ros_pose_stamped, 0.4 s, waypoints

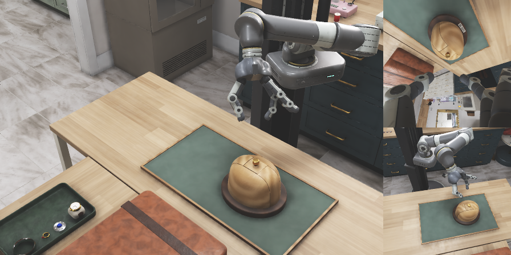R 513 -405 301, 56 -15 -82, 26 96 1, 60, tips 0 -43 176, 30 122 159, 0 41 178, -30 122 159. Base. Camera 1592 -913 1198, -75 21 -62, 29 96 -3
pose: {position: {x: 0.5126, y: -0.4051, z: 0.3012}, orientation: {x: 0.128, y: 0.945, z: -0.038, w: 0.299}}
gripper: {position: 0.0603}
thumb: {thumb_x: 0.0000, thumb_y: -0.0431, thumb_z: 0.1756}
index: {index_x: 0.0303, index_y: 0.1224, index_z: 0.1591}
middle: {middle_x: 0.0000, middle_y: 0.0405, middle_z: 0.1780}
ring: {ring_x: -0.0303, ring_y: 0.1224, ring_z: 0.1591}
base: {forward: 0.0000, left: 0.0000, turn_left: 0.000}

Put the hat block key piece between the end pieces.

finished: true
